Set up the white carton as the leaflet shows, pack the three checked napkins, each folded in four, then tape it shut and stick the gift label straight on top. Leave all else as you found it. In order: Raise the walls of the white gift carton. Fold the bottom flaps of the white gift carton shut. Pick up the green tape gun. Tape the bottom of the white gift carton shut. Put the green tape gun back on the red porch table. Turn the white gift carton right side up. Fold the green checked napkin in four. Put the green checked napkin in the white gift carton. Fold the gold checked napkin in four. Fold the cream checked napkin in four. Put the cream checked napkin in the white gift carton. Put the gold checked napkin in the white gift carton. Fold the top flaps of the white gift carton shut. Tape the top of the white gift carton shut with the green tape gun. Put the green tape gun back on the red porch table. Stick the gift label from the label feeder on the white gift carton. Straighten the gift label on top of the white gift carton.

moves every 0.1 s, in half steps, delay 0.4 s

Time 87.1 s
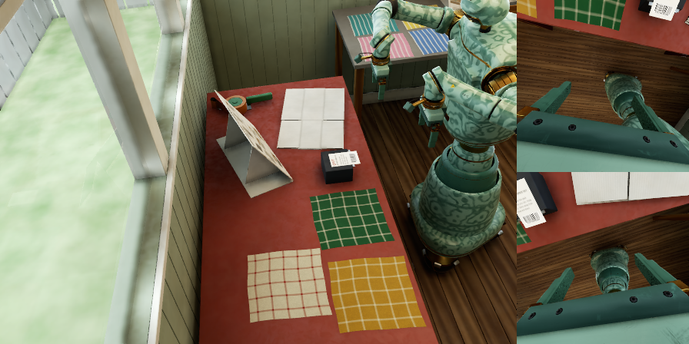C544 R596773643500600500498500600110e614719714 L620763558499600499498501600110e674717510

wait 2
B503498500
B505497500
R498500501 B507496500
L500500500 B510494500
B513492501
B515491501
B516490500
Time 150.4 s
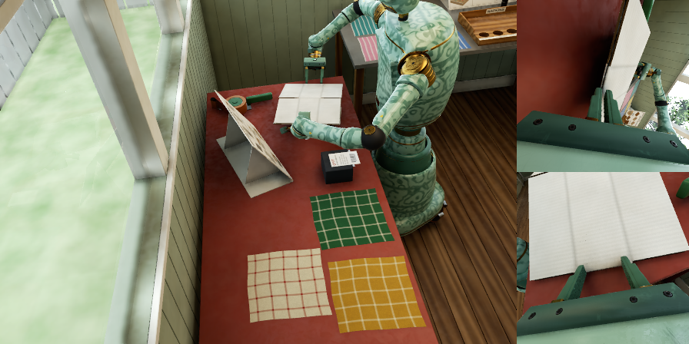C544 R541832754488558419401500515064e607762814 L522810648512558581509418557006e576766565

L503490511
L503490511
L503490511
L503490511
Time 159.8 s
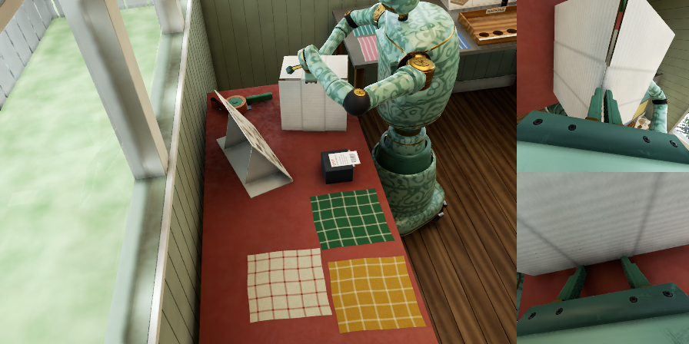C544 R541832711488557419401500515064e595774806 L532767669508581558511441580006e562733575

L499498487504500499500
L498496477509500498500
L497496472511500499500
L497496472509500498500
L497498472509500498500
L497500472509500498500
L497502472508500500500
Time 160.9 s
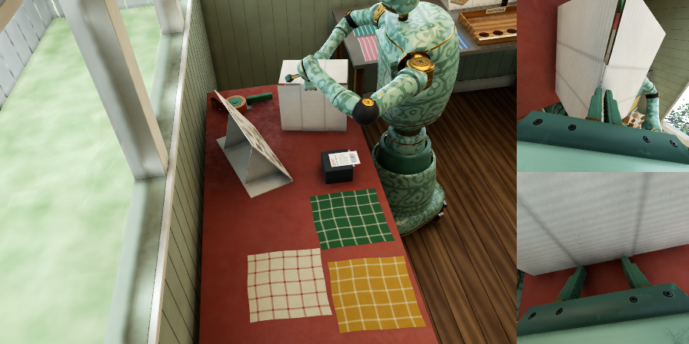C544 R542832711488557419401500515064e595774806 L530766659510574567510432573006e568738567

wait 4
R503482518500500500503 L501502502491502502500
R507464535500500500506 L501502504483502501500
R507458541 L502504507479500502500
R506462539499500498500 L501504504479500502500
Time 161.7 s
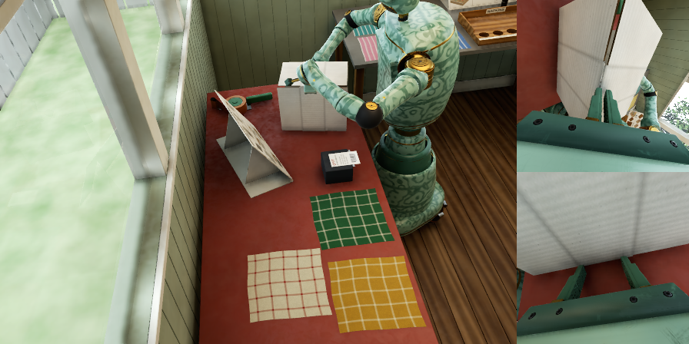C544 R542832711488557419401500515064e595774805 L530767656510572569510430571005e571740564

R506470531493504490500 L501504502483500501500
R504480522485510479500 L501504502489500501500
R505486518482512476500 L501504504491500502500
R503486518482512476504 L503504505491500502500
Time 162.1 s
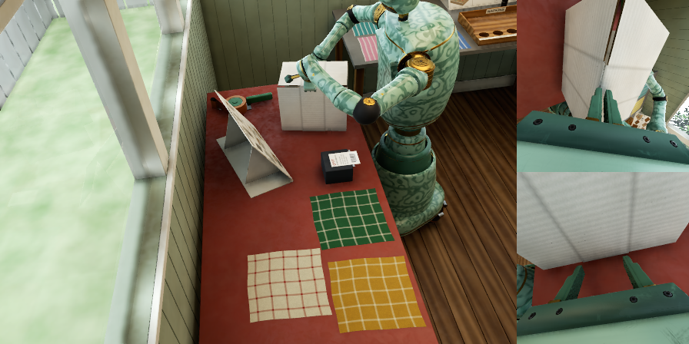C544 R542826718487558419401500515070e598769809 L530767657509578561511438578005e568737567

R505486518482512474500 L503504505491500502500
R503486519484514477500 L501504504492500500500
R503484519484514477500 L501506502492500500500
R503486518482512474503 L501506502491500502500
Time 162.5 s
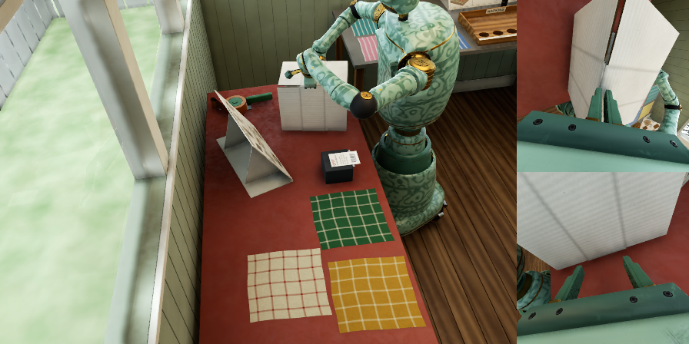C544 R544821723489552415403514521070e602765812 L530767657508584554512446583005e566733569

R503486518482512476500 L503506505491500502500
R503486519484512477500e520502504 L503506505492500500500
R503486518484512477500e529520500 L503506505492502500500
R506484516482512476503e537534496 L503506505491500502500
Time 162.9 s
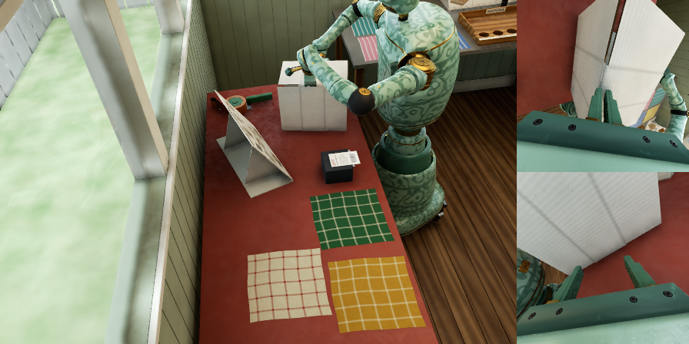C544 R544817728489542410410535527074e605763813 L530767658507587548512451586005e565731571

R503484518482512474500e540538492 L503506505489500501500
R503486519482512474500e538538490 L503508503490500499500
R503486519482512476500e538536490 L501508504492500500500
R501484519482512476500e537534488 L503508505492500500500
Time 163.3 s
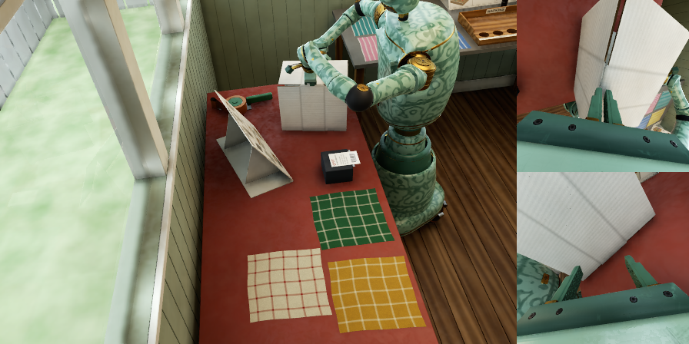C544 R545814732488533406422555530077e609764814 L530767659506590543513456589005e564728574

R501484519482512476500e537534486 L503508503491500502500
R501486519484512477504e535532485 L501508502491502502500
R501486519484514477500e536532483 L503508503492502500500
R501486519482512476500e534530483 L503508505492500500500
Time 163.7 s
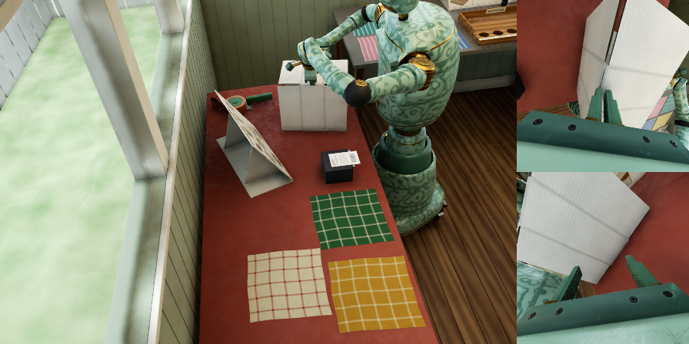C544 R546811736484523404437572528080e618772812 L530767660505593537513462592005e562726577

R503486519482512476500e530528482 L503508505490500499500
R503486519484512477503e530524482 L503508505490500499500
R501486519484512477500e530522482 L503508503491500502500
R500486521482512474500e528522481 L501508502491500502500
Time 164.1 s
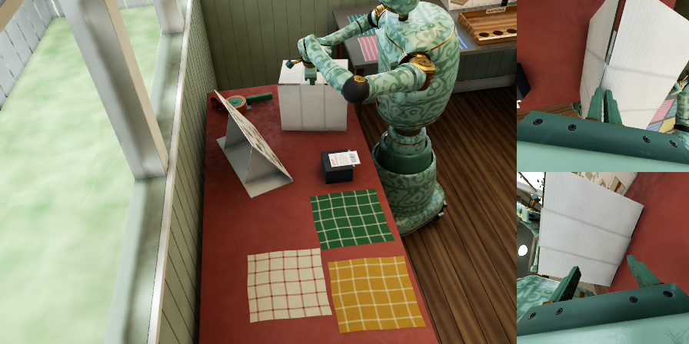C544 R546808741477514404455586524084e626779809 L530767660505595532514468594005e561723579

R500486521482512474500e528518483 L501508502492500500500
R501486519482512476503e527514485 L503508503492500500500
R501486519482512476500e525514484 L503508503492500500500
R501488519485512479500e525510486 L503508503492500500500
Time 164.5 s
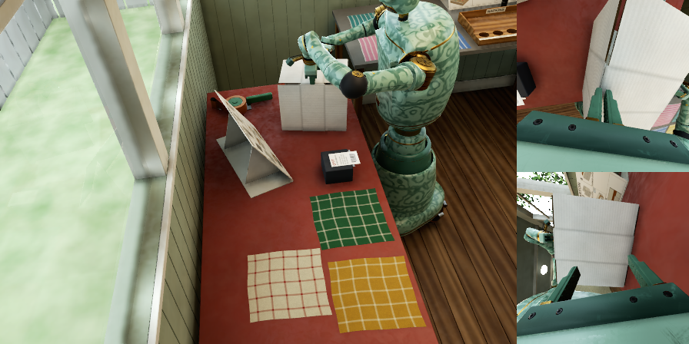C544 R546805746470507405474595515087e633784805 L531767661503597525514474596005e560720582

R501492513491508487500e515506492
hold
L502508501
hold
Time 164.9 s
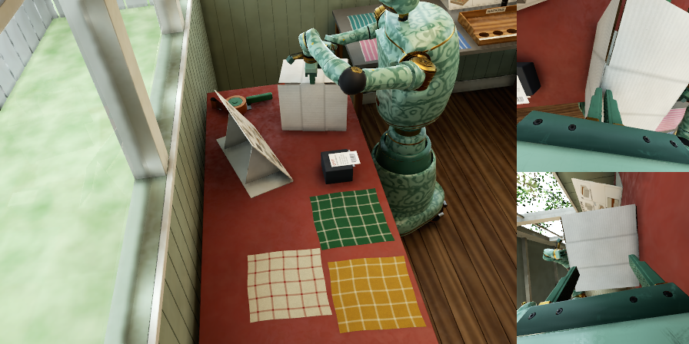C544 R547802750461501408494600504090e638788801 L531767662502598520514480597005e559718585

L503508503
L503508511
L504508522
L505508526
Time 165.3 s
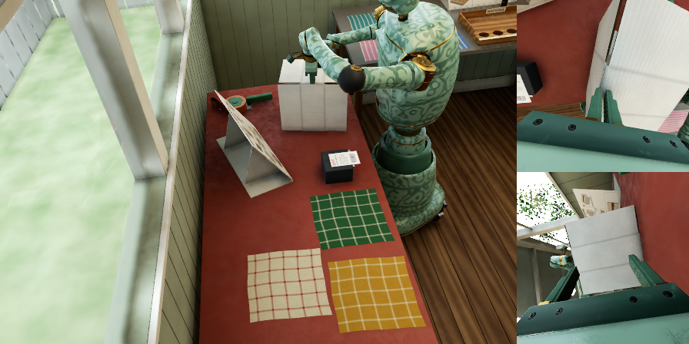C544 R547801752458500409500600500090e640788800 L531767662502598518514482597006e559717586

L505508526
L506508524
L506510524
L505510526
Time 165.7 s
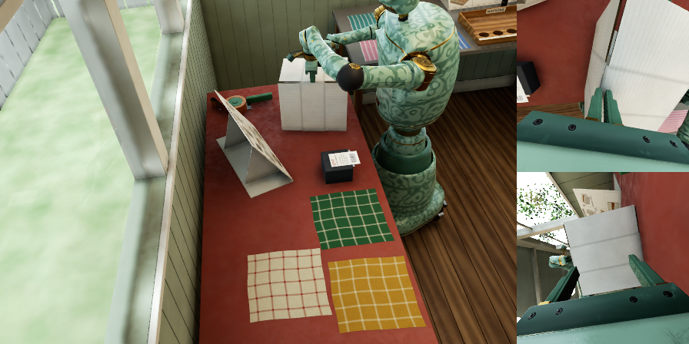C544 R547801752458500409500600500090e640788800 L531767665502598518514482597005e558717588

L505510526
L506510524
L506510524
L506512524
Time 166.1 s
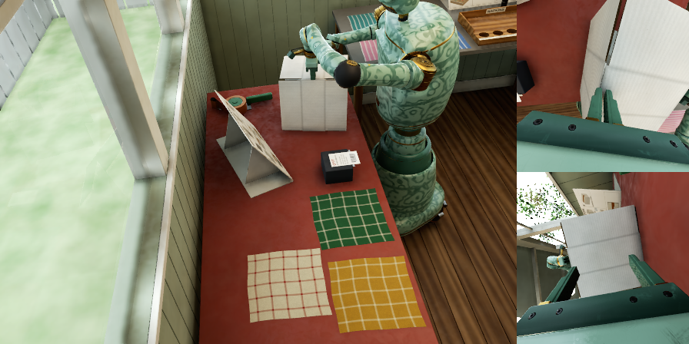C544 R547801752458500409500600500090e640788800 L532767671502598517514482597005e557716593

L506512524
L504512524
L504512524
L504512524
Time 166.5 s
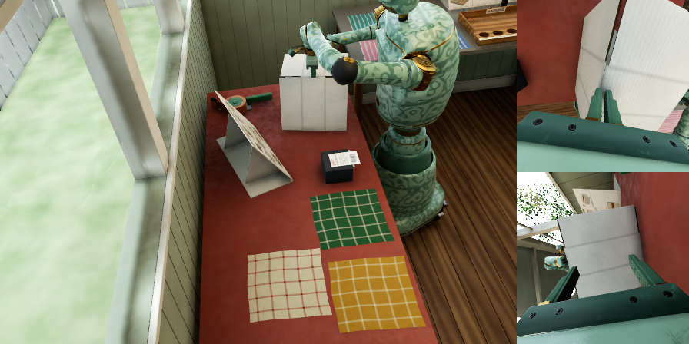C544 R547801752458500409500600500090e640788800 L533768676502598518514482597005e555716597

L504512522
L503508513
L501506502
hold
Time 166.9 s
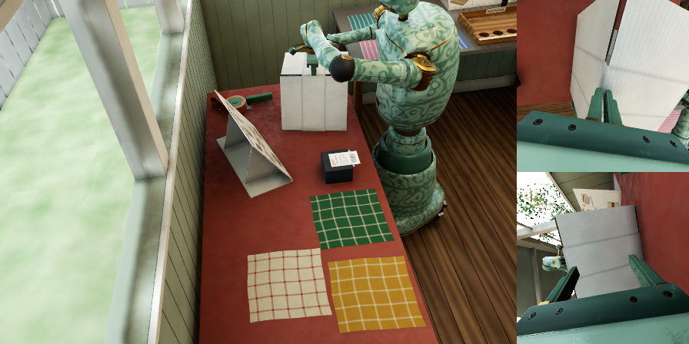C544 R547801752458500409500600500090e640788800 L534770682502598518514482597005e554716602

hold
L502508509
L503510519
L502512521
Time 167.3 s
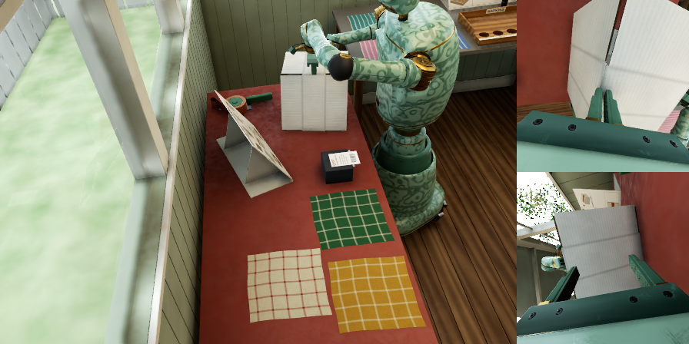C544 R547801752458500409500600500090e640788800 L534770684502598518514482597005e553717605

L502510521
L502512521
L504512524
L504512524
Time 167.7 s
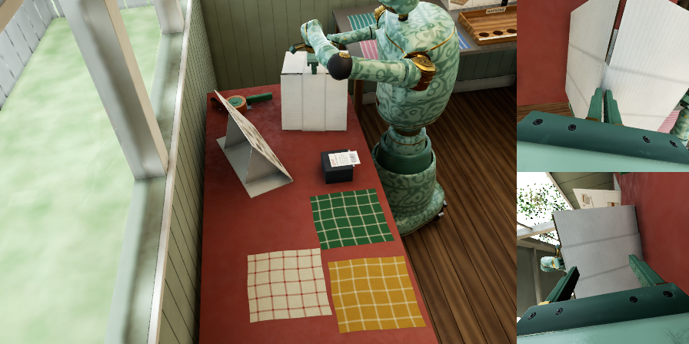C544 R547801752458500409500600500090e640788800 L534771687502598518514482597005e553717607

L504512522
L505510520500500500500
L503510518
L503510518
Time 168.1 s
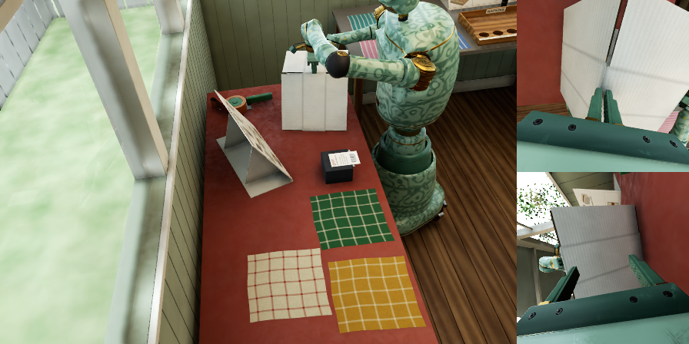C544 R547801752458500409500600500090e640788800 L535774692503598517514482597006e552718612

L503510518
L503510518
L503510518
L502510515
